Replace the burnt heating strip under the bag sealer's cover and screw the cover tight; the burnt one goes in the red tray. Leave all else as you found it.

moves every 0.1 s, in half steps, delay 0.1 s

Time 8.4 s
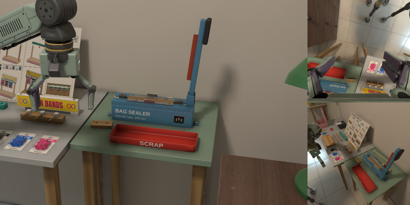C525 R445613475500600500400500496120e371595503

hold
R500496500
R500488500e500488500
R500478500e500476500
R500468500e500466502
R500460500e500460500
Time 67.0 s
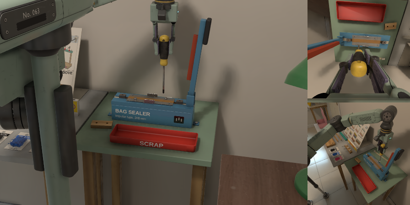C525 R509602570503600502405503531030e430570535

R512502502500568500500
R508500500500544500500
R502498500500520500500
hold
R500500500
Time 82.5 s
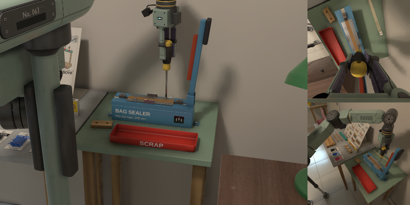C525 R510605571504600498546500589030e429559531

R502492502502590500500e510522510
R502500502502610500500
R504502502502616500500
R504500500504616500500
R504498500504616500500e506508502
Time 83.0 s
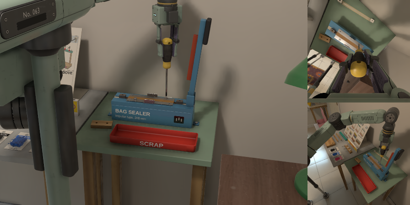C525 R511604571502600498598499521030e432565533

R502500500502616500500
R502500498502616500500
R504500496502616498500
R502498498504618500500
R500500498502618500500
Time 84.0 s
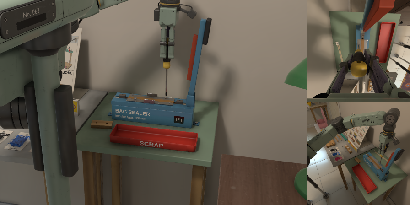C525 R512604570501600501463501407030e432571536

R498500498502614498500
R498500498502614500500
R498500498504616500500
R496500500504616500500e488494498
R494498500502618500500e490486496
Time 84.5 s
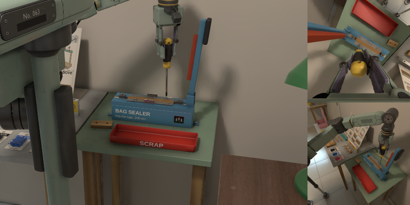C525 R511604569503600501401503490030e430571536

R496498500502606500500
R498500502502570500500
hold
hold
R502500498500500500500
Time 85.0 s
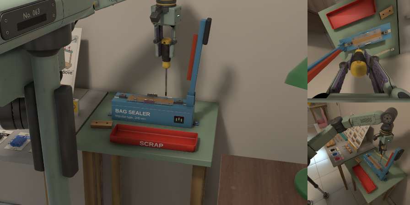C525 R510604570504600501413503550030e429571536

hold
hold
R500502498
R500510498
R500516500500492500500
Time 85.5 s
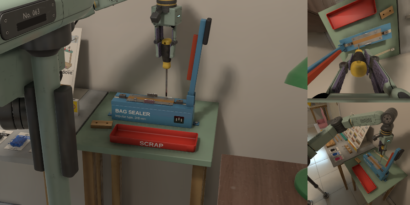C525 R511605569504600501413503550030e429572536

R502512500498452500500
R502506500496410500500
R504506500496388500500
R504506500496384500500
R504506500496384500500
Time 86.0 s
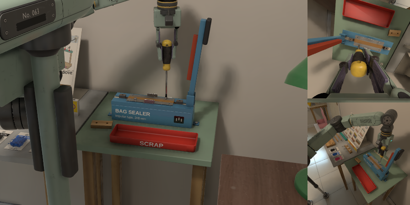C525 R511606569503600502403503474030e429569535

R504506502496386500500
R504506502496384500500
R504506504496382500500
R502506504496384500500
R502506504496384500500
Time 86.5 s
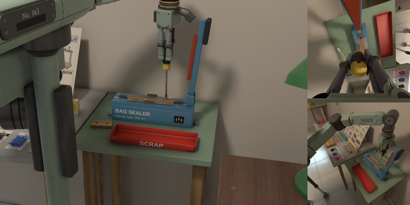C525 R512606570501600501478501402030e431564533

R500506504498386500500
R500506504498382500500
R500506504496382500500
R498506504496382500500e500498500
R498506502498384500500
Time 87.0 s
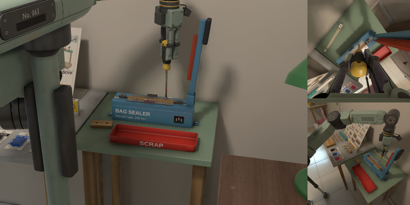C525 R512606571501600499575499434030e432561532

R498506502498382500500e496498500
R498506502496382500500e496508504
R496506502496382500500
R496506500496384500500e490504502
R496506498498382500500e490506504
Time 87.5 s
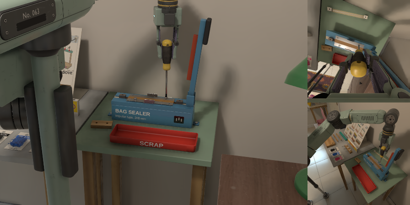C525 R511606571502600498594499535030e430560531

R498506498496382500500e488504502
R498504500496392500500e492506504
R500496498498434500500
R500488500500482500500
R502486500500542500500
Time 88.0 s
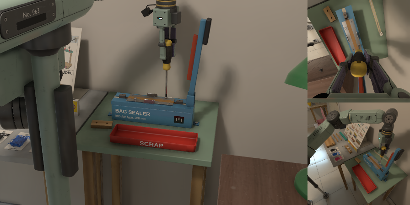C525 R510605571503600498548500588030e429560532

R502492502502590500500
R504500502502610500500
R504500502502616500500
R502500500504614500500
R502500500504614498500
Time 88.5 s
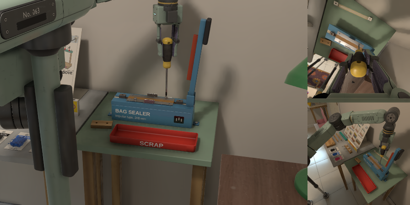C525 R511604571501600498599499511030e432565533

R504500498502616500500
R504500498502616500500
R504500498502616500500
R502500496502616500500
R502498496502614498500
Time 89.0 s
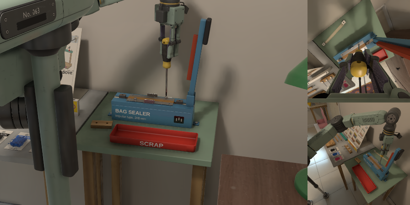C525 R512604571500600499555499417030e433568535

R500500496502614498500
R498500498504616500500
R498500498504616500500
R500498496502616500500e496502500
R498500496502614500500e490488496
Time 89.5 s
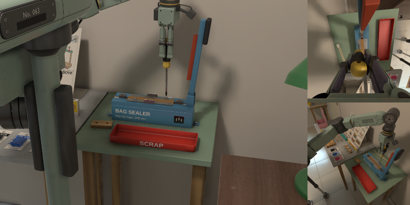C525 R512604570501600501453502412030e432571536

R498500498502616500500
R496498498502616500500
R498500498502616500500
R496500500502614500500e490494498
R496500500502618500500
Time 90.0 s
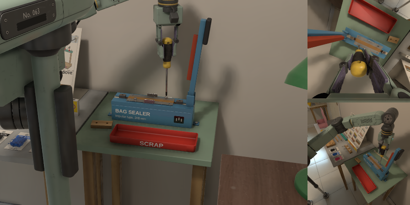C525 R511604569503600501400503499030e430571536

R496498500504610498500
R498500500502566500500
R500500502500524500500
hold
R500500500
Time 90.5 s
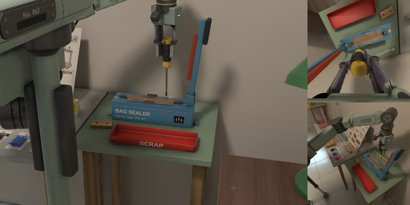C525 R511604569504600500413503550030e429572536

hold
hold
hold
R498500500
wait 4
R500502500
R500510502
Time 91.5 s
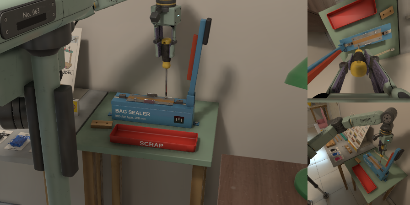C525 R510604569504600500413503549030e429572536

R502516502500494500500
R502510500500454500500
R504506498498410500500
R504506500498388500500
R504506500496384500500
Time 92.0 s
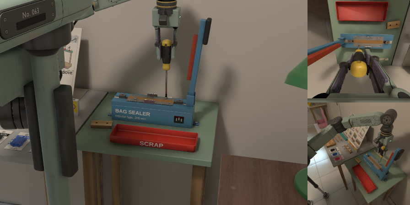C525 R511606569503600502400503496030e429570535

R504506502496386500500
R504506502496382500500
R504506502498384500500
R502506502498384502500
R502506504496384500500
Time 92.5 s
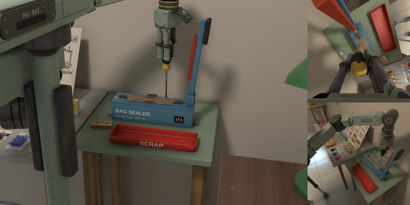C525 R512606570501600501456502410030e431566534

R500506504496382500500
R500506504498382500500e504476490
R500506504498384502500
R498506504496384502500
R498506504498382500500e498496498
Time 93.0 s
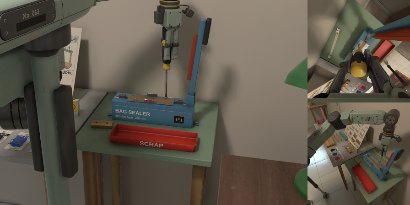C525 R512605571501600499559499419030e432560531

R496506502498382500500e498504504
R496506502496382502500
R496506502496384502500e496500500
R496506500498382502500e492504502
R496506500498384502500e492506502
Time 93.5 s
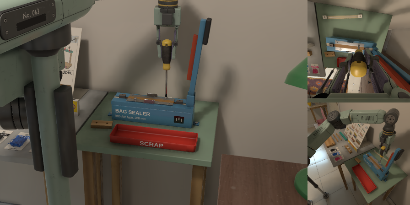C525 R511605571502600498599498514030e431560532

R496506500496384500500e490506502
R496506500496382500500e490500500
R498504498496392502500e492506502
R498496498498432502500
R500488500500484500500
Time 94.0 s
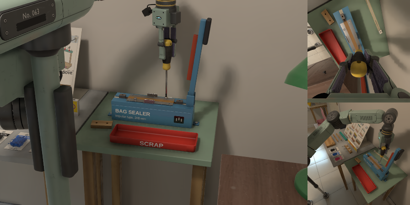C525 R510605571504600498547500588030e429561532

R500486500500544500500
R502492500502590500500
R504500502502610500500
R504502502504614500500
R504500500504616500500
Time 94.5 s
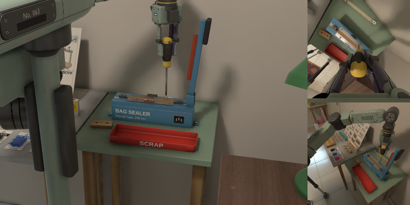C525 R511604571502600497595499531030e431564533

R504498500502616500500
R502500500502614500500
R504500498502614498500
R502500498502616498500
R502500498502616500500
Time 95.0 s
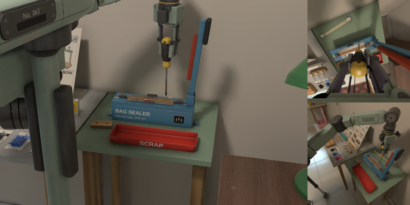C525 R512604571501600498572498431030e433568535

R502500498504614500500
R502500496504616500500
R500500496502616500500
R498500496502614500500
R498498496502616498500e488490498
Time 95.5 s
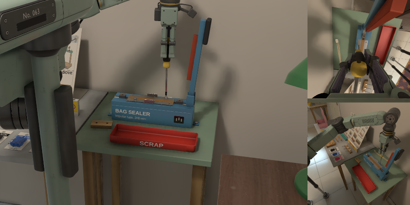C525 R512604570501600501474501403030e433571536

R498500496502618500500
R498498498502616500500
R498500498502616500500
R496500500502614500500e490496498
R496500500502614500500
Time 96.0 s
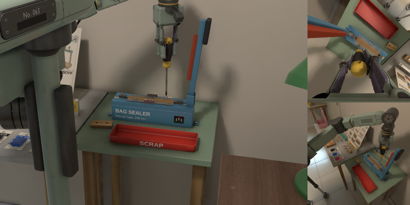C525 R511604569503600501402503479030e430571535

R496498500504614498500e492504502
R496500500502610498500
R498500500502568500500
R500500500500526500500
hold
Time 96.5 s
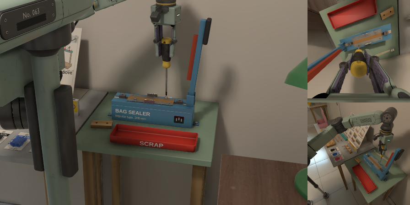C525 R510604569504600500413503550030e429572536

hold
R500500502
R500502502
R500510502502500500500
R500516500502492500500
R500512498498452500500
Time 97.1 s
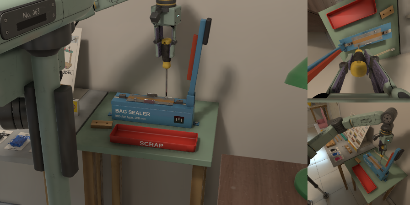C525 R510605570504600501413503549030e429573536

R502506500498410500500
R504506500496388502500
R504506500496384502500
R504506500498382502500
R504506502498384500500
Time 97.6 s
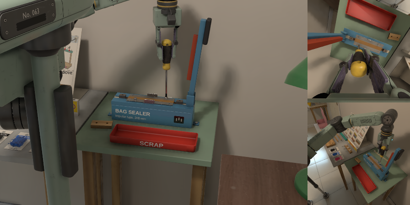C525 R511605569503600502407503464030e430569535

R504506504496386500500
R502506504496384500500
R502506502498382500500
R502506504498382500500
R502506504496382500500
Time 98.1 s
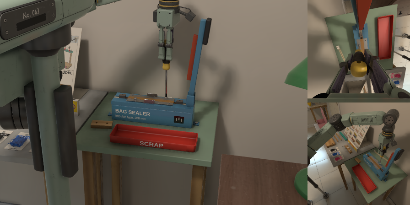C525 R512605570501600501488501401030e431564533

R500506504498384500500
R500506504498386502500
R498506504498384500500
R498506504498382500500e496492496
R496506502498382500500e496498500
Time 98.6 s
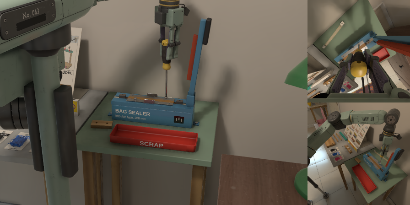C525 R511605571501600498582498443030e432561532

R496506502498384502500
R496506502498382502500e492504502
R496506500498382502500
R496506500496382500500e490504502
R496506500496382500500e490506504
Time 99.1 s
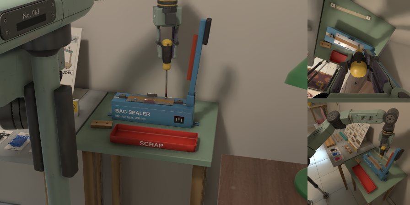C525 R511605571503600498589499545030e430560531

R498504498496392502500e494508504
R498496498498432502500e498508504
R498488500500482502500
R500488502500544500500
R504492502502592500500
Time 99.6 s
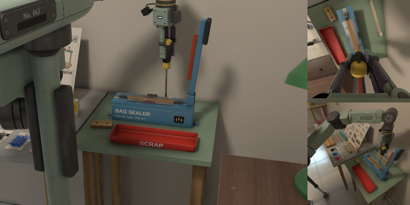C525 R510604571503600498551500586030e429562532

R504500502502610500500
R504500500502612500500
R502498500504614498500
R502500500504616498500
R504500500502614500500
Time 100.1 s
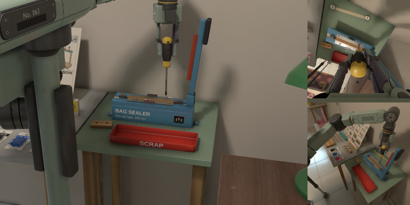C525 R511603571502600498600498500030e432566534

R504500500502616500500
R504500498502618500500
R502500498504614500500
R502500496504616500500
R500500496502618500500
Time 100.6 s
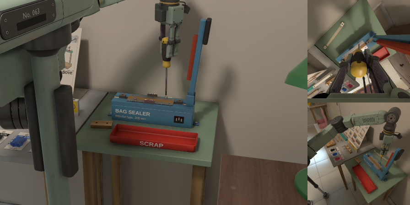C525 R512603571500600500546500411030e433570535

R500500498502614500500
R500498498502614498500e492494498
R498498496502616500500
R496498496502614500500
R498500498502616500500
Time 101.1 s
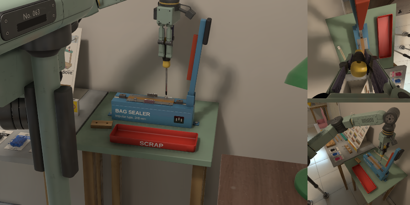C525 R511603570501600501444502417030e432571535

R498500500502616500500e490502500
R496500498502616500500e490490498
R496500498502616500500
R496500500502618498500
R496500502502608498500
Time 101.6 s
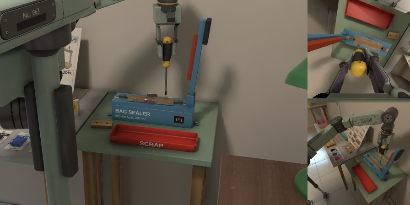C525 R511603569503600501401503511030e430572536

R498500502502566500500
R500500500502524502500
hold
hold
R500500498
